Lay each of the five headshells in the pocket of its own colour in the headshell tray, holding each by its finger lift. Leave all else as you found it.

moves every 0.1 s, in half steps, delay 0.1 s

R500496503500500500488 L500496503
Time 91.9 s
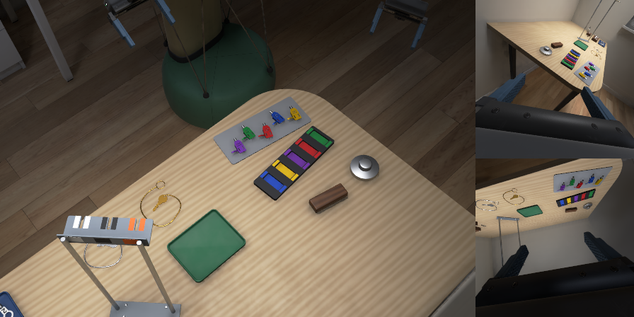C557 R443724489554554435576502565110e302713581 L601765520460537416408485537110e625812672

R503500500500500503500
R510508495499498507476 L500498503
R520518486498496514500
R529528477498492523488
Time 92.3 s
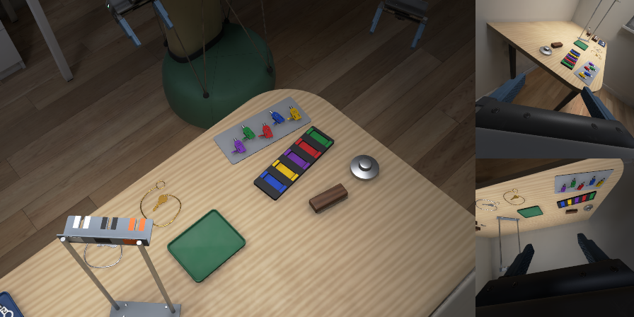C557 R444726488552556436575505566086e303712579 L601765520460538416408485537110e625812672

R533534473497490530500
R537538471498490533489
R535536473499488534500
R534534474499486534488
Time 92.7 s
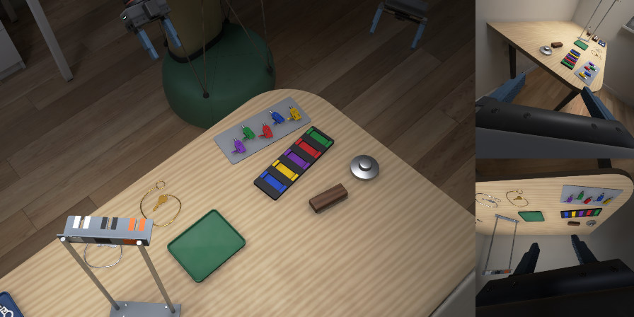C557 R452734482544566439567522571063e309709563 L601765520460538416408485537110e625812672

R533534476500486533500
R534534474502486534488
R533532476502484534500
R530530476503484532488
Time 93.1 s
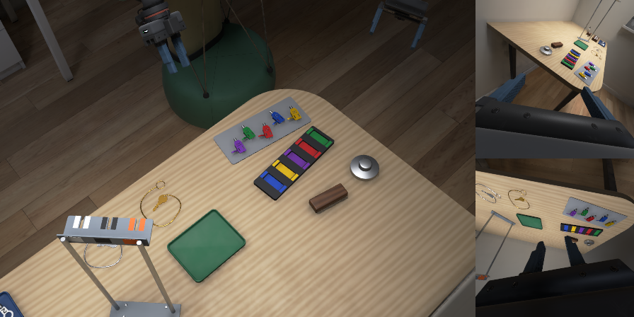C557 R459742475532576444552536578039e319710543 L601765520460538416408485537110e625812672

R530530476503482532500
R530530476505482531488
R530530479505482531500
R530530479506482532500
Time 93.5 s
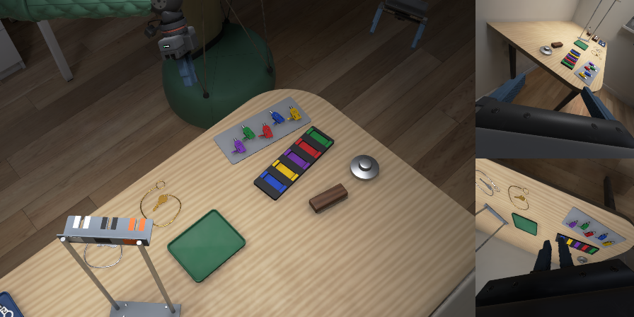C557 R465750469520584450531543585015e330720526 L601765520460538416408485537110e625812672

R530530476507482531500
R530530476509482529500
R529530477509480529500
R530532479510480531500
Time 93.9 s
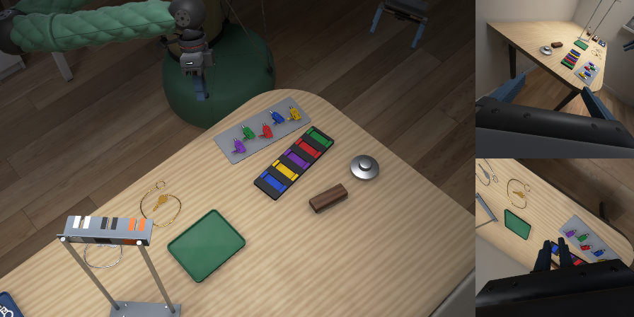C557 R472757464507590458509542590015e345736510 L601765520460538416408485537110e625811672

R527532479511480529500
R529534477513478528500
R527534479511480526500e572548462
R529538480513480525500e575538465
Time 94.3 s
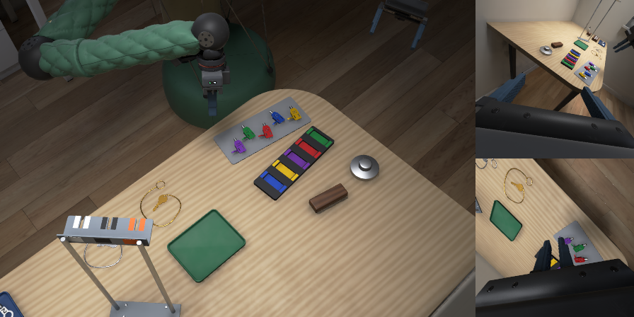C557 R478765458494594467486532594015e361749499 L601765520460538416408485537110e625811672

R529540480516478525500e562520470
R527544479516478525500e561504471
R524544479517480523500e552496474
R524548482518480522500e551494476
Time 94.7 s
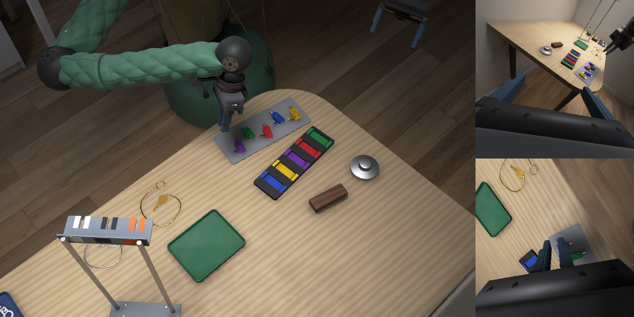C557 R484775453481595476466517593015e373753493 L601765520460538416408485537110e625811672

R519548485515480519500e548492479
R514546491514484515500e539494484
R505536497509490511500e522494490
R503526500504494504500e517496493
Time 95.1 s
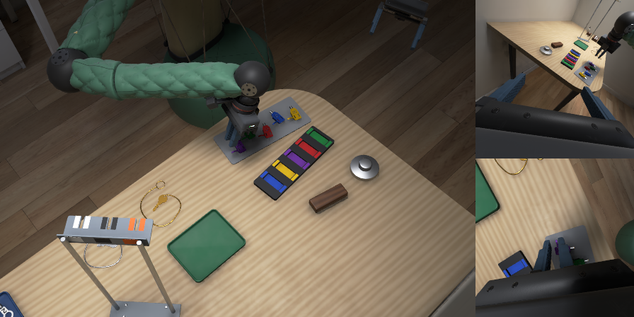C557 R488786450471594484453501589015e381751489 L601765520460538416408485537110e625811672

R501514501501498501500e512498495
R500504503e511506497
R500500503e511506497
R500500503
